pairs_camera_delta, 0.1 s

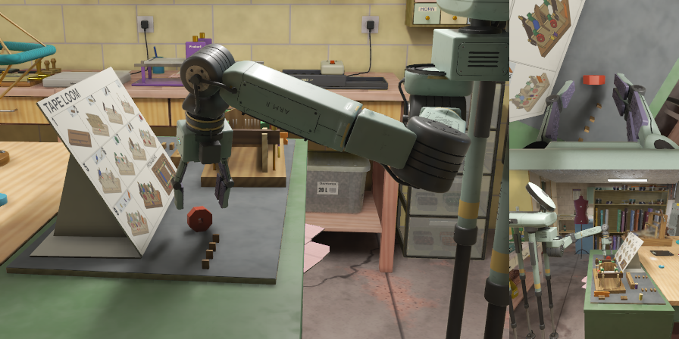R -96 49 1084, -10 83 55, 94 -11 33, 65. Base. Camera 1306, 0 -96 -29

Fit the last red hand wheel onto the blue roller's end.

position x=+0 y=+18 z=+6
